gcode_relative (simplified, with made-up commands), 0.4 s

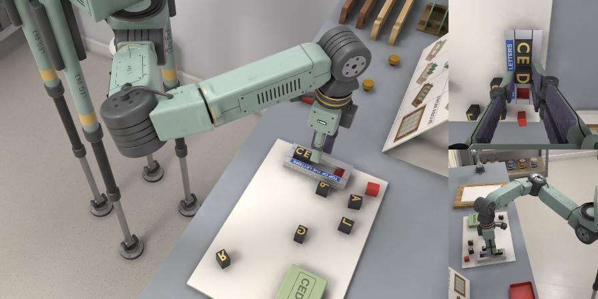R 681 117 75, 0 0 -100, -34 94 0, 23. Base. Camera 996 -419 786, -48 42 -77, 66 75 0

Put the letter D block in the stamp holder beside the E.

G91 G1 X-1.5 Y-0.4 Z-9.7 A0.0 B0.0 C0.0 S18.6
